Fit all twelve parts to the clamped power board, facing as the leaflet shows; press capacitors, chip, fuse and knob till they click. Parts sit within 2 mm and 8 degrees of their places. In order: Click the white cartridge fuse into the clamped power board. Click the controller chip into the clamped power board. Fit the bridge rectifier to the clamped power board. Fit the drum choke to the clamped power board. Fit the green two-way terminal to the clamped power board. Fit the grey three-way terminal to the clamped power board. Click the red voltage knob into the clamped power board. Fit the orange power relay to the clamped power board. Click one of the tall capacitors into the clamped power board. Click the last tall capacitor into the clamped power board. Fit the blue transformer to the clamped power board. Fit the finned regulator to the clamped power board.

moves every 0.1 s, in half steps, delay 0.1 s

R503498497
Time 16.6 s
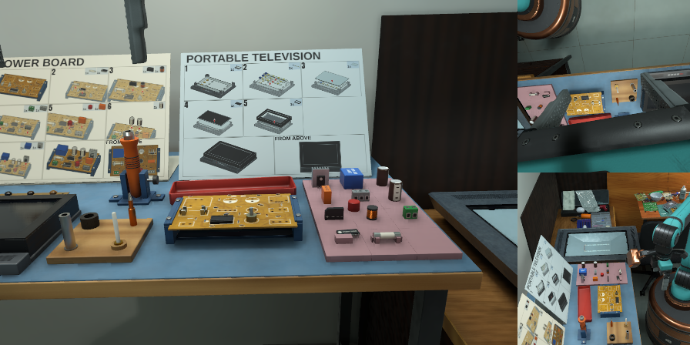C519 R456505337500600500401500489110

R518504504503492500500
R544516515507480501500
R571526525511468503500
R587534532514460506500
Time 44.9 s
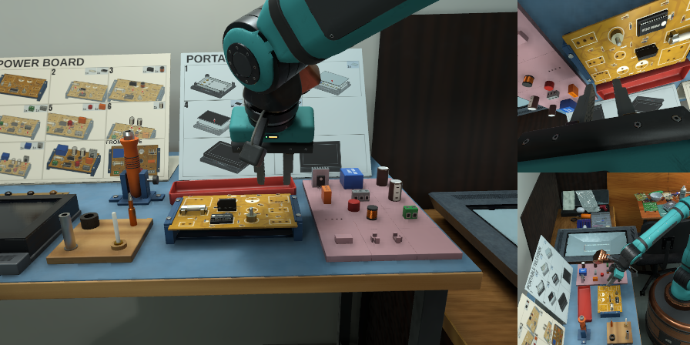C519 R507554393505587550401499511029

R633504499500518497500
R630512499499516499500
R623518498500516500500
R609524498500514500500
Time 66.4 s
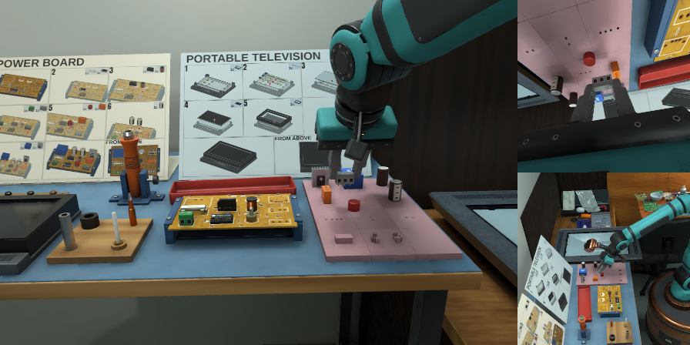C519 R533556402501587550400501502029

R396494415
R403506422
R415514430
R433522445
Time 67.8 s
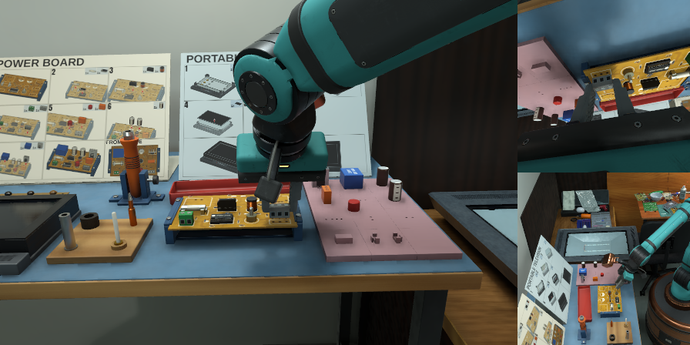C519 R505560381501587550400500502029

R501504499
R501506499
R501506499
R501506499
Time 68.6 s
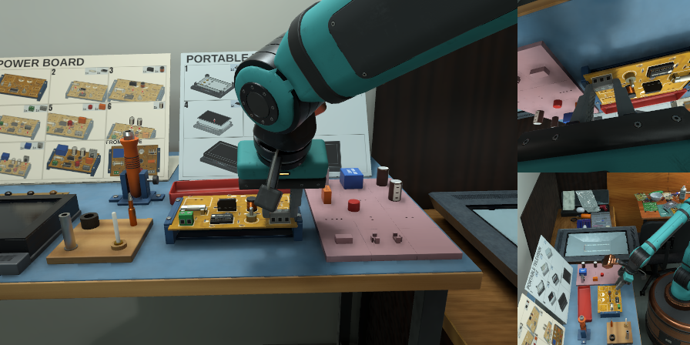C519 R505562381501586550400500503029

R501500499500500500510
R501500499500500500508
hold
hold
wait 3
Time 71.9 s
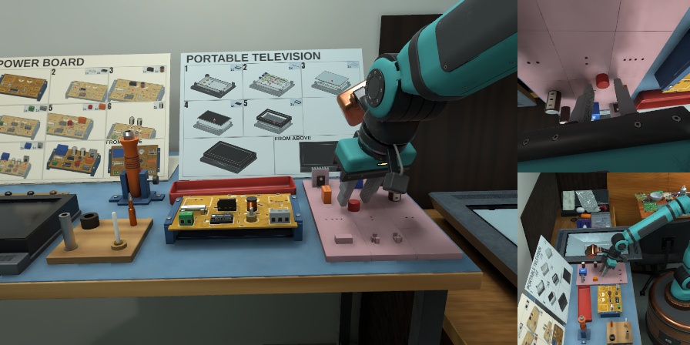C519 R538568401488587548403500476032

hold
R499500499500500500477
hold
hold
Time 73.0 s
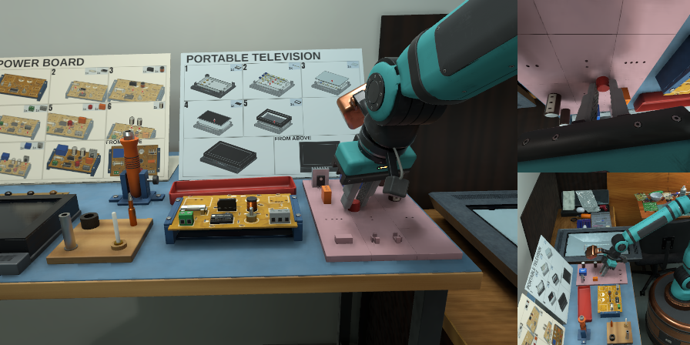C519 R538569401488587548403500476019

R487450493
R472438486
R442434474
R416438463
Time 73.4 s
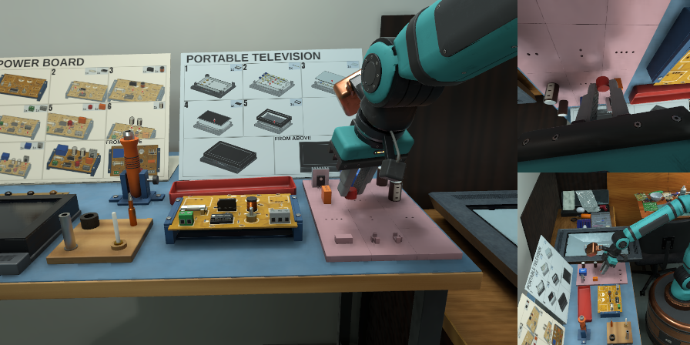C519 R536561400488587548403500476019

R394452451
R384464447
R379478446
R381486447
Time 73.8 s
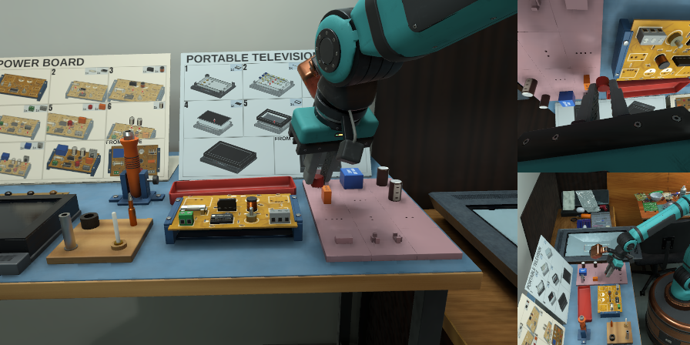C519 R519554393489587548403501476019

R391496451
R403504456
R422512462
R440518472
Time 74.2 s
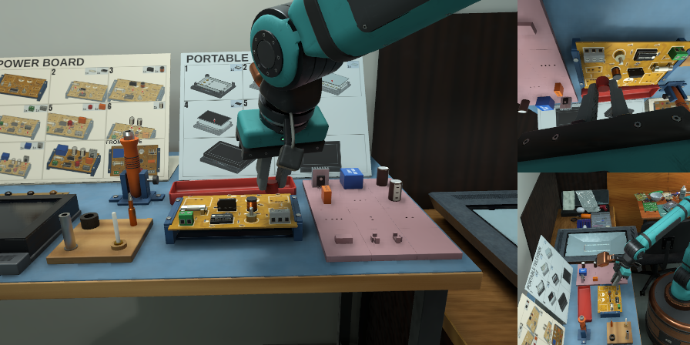C519 R501553386489587548403501476019

R464518482
R483516492
R496510496
hold
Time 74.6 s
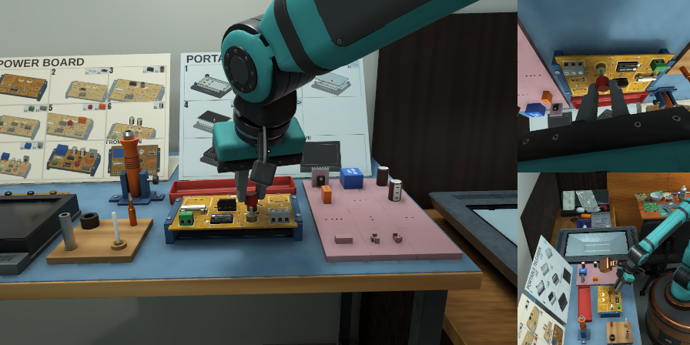C519 R494556383488587548403500476019

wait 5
R503498500
hold
hold
hold
hold
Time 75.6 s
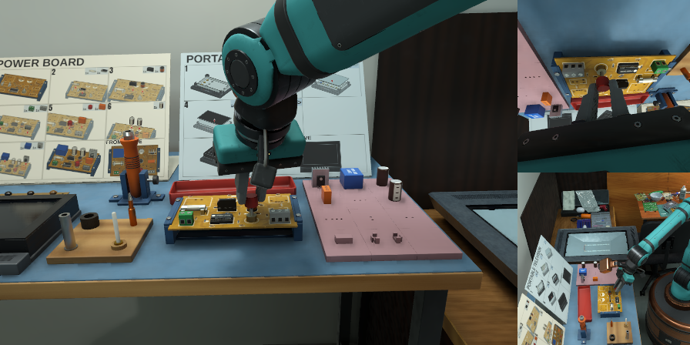C519 R495557383488587548403500476019

R500500497
R500504497
R501506499
R501510499
R501512499
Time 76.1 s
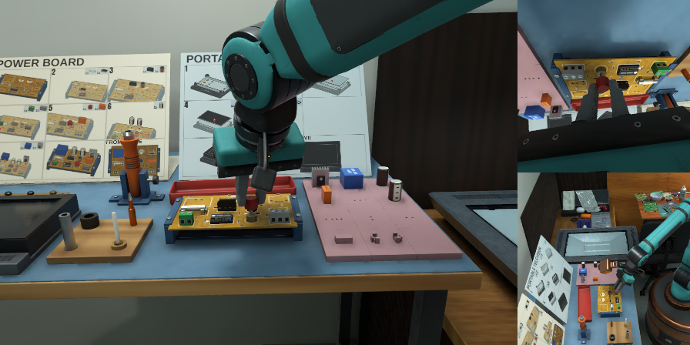C519 R495558383488587548403500476019

R501512499
R501512499
hold
hold
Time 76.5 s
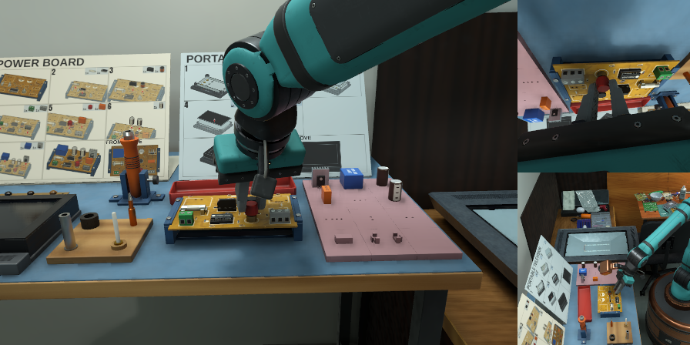C519 R495560383488587548403500476019

hold
R501506499
R501510499
R500514500
R500516500
hold
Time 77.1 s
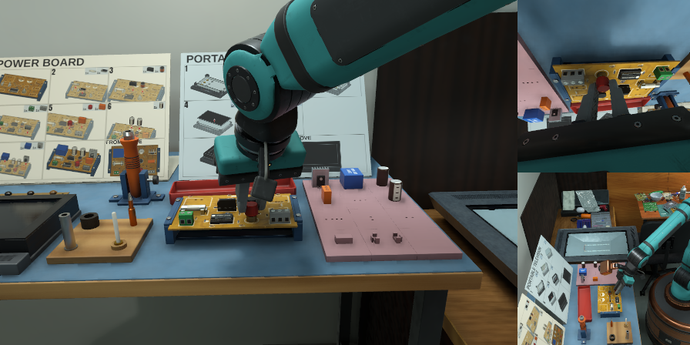C519 R495560383488586549403500476019

hold
R501508499
R501500499
R501496499
R501494499
hold
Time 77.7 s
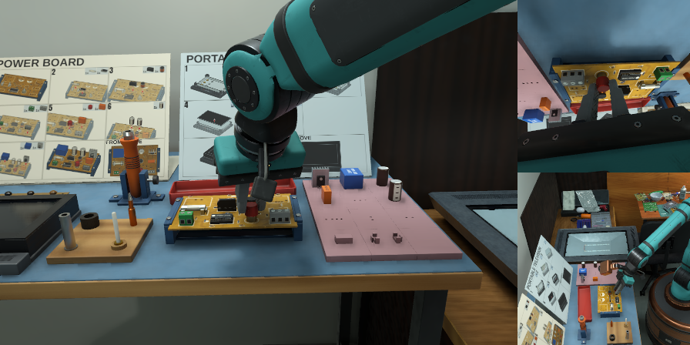C519 R495561383488587548403500476019

R501492499
hold
R501492499501500501500
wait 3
R501492499501500501510
R501492499501500501508
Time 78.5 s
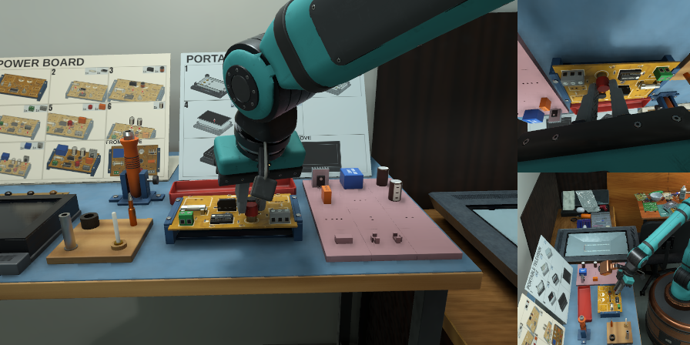C519 R495561383488587548403500476019

hold
R501498499500500500500
R501494499
R501482499
R509470503500492500500
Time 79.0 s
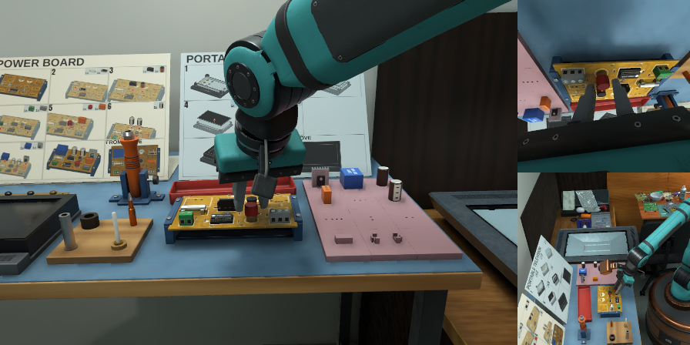C519 R495560383487587548403500476027

R521460515500478500500
R537460528500460500500
R547468538501448501500
R553478543501442501514
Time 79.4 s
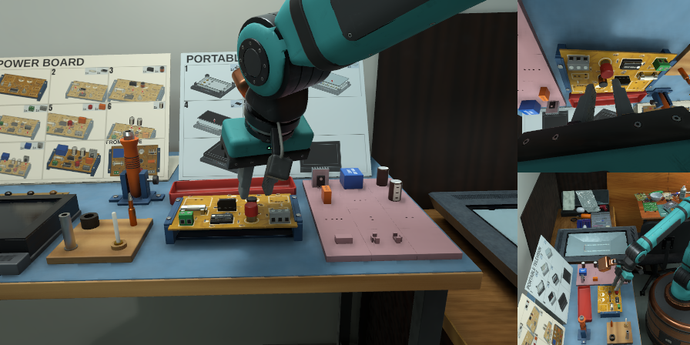C519 R497555385483587546406500466027

R556486546501438501500
R558490549503434500500
R563496550503430500500
R566498553501426501500
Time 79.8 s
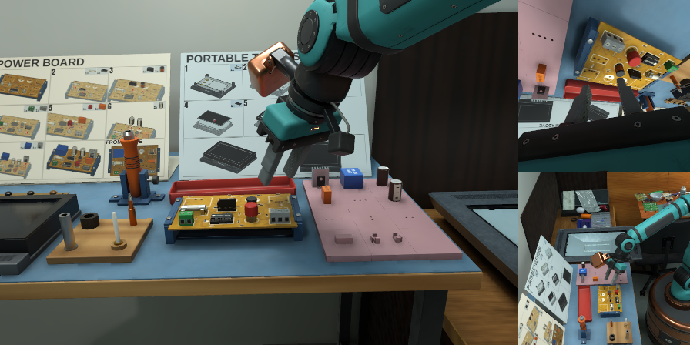C519 R506552393468587538423499436041

R568504556501422501500
R570510557501422501500
R567518555501424501500
R564524552501428501500
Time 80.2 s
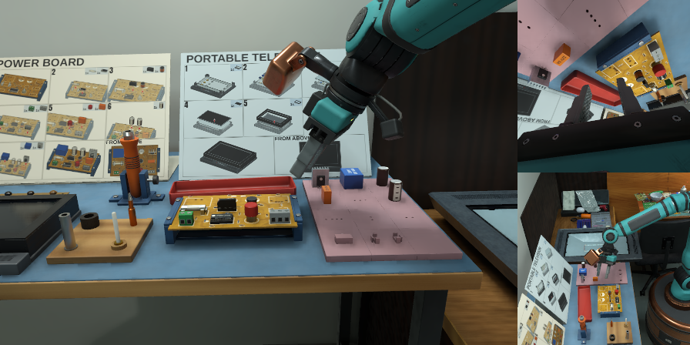C519 R517553402454586521458500409041

R553534541500440503500
R538540529499456501500
R521532515500474500500
hold
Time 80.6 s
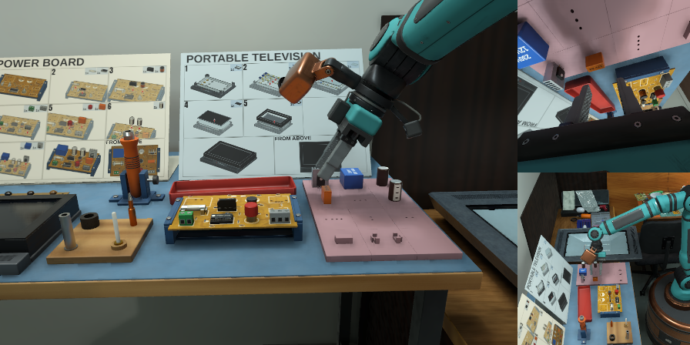C519 R526558409449586504493500400041

hold
R501498499
hold
hold
R500516500
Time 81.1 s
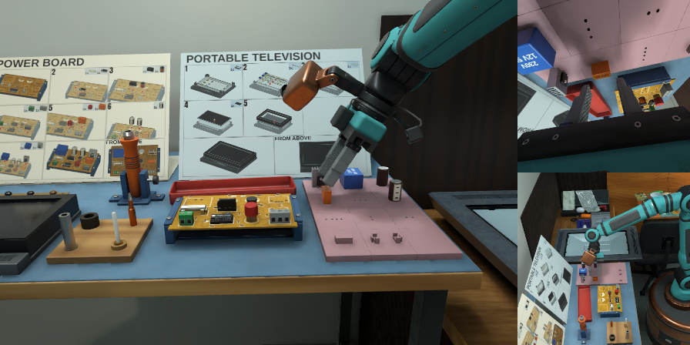C519 R528560410449586501498500400041

R500530500
R499536499
R499530499
R500518497
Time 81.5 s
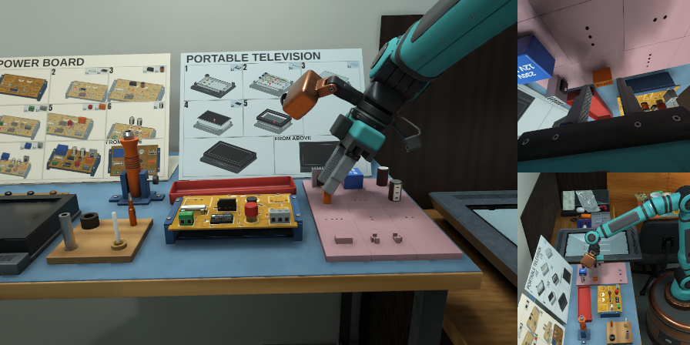C519 R528565411449586501498500400041

R500510497
hold
R500500500
hold
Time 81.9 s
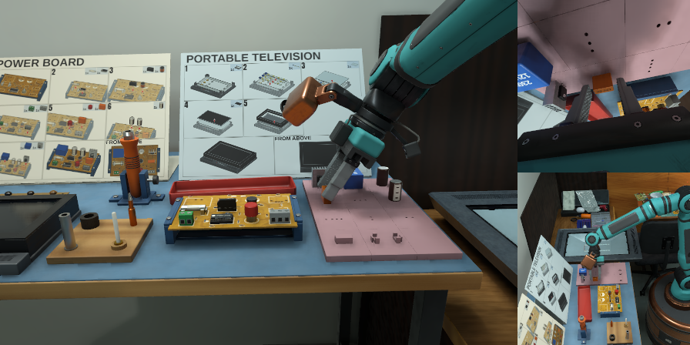C519 R528567410449586501498500400041

R500498500499500499480
R500498497
R500500497
hold
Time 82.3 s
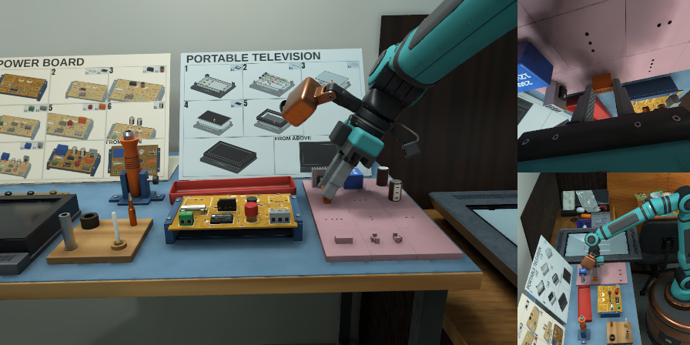C519 R528567411449586501498500400028

hold
R501500499500500500492
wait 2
R500486497
R499472499500504500500
R493456493500514500500
R487448487500526500500
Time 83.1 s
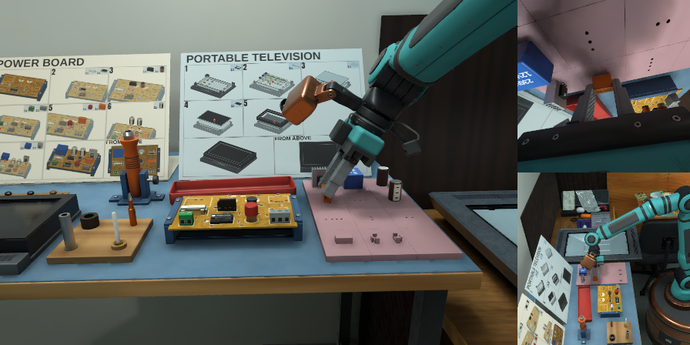C519 R528566411449586501497499400028

R479450479500544500500
R471456472503558500500
R467466468503568500500
R464474465503574500500
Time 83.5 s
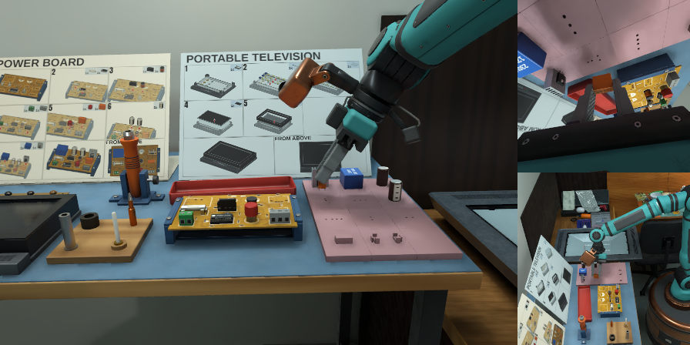C519 R525558408451586511476499403028

R464480465501578501500
R463486464501578501500
R464488465501576501500
R463492466501574501500
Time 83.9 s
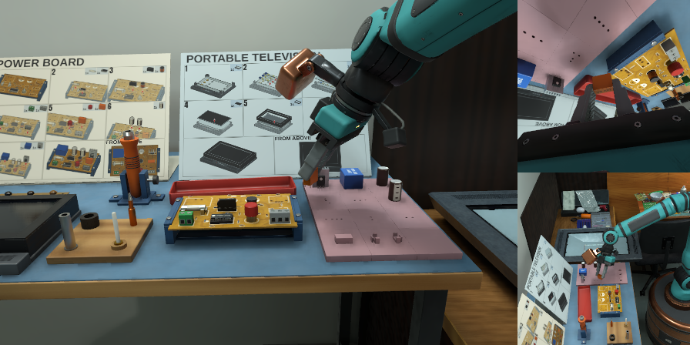C519 R519555403460586531437499422028

R466496466500572500500
R466496469500570500500
R469500469500568500500
R467504471503566500500
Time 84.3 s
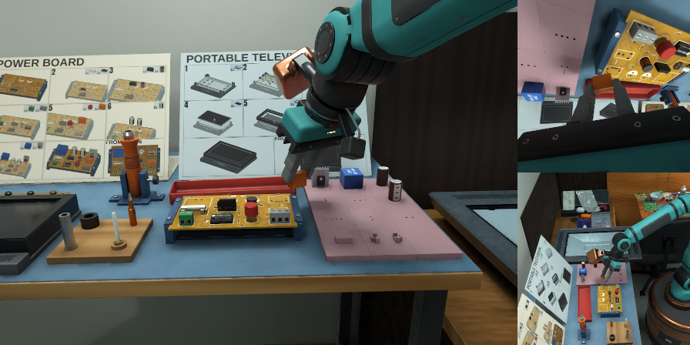C519 R513554397476586545411499454028

R470508471503564500500
R473516473501558501500
R480520480500546500500
R489520489500528500500
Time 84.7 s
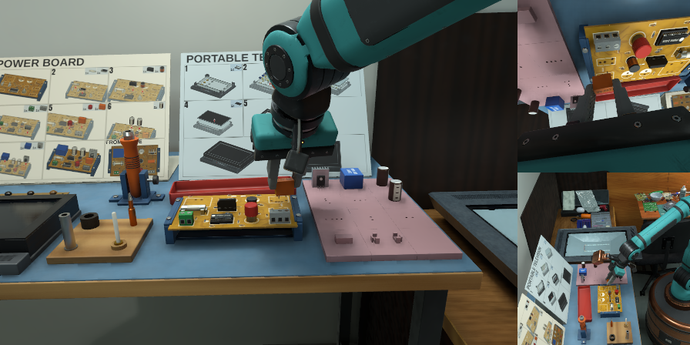C519 R507556393494586551401500490028

R496516493
hold
hold
hold
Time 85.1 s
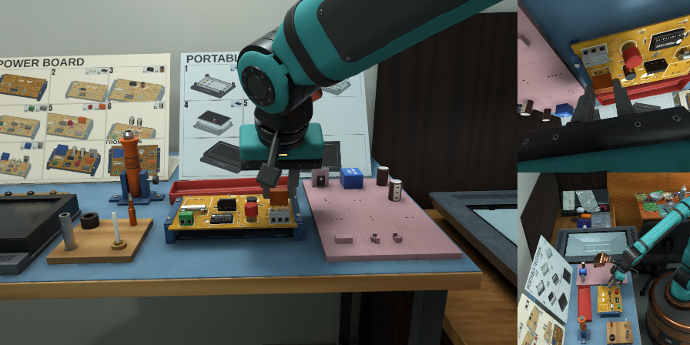C519 R506559391501586551400500502028

hold
R501500499
R500502500497500500500
R500504500
R500504500
R500504497
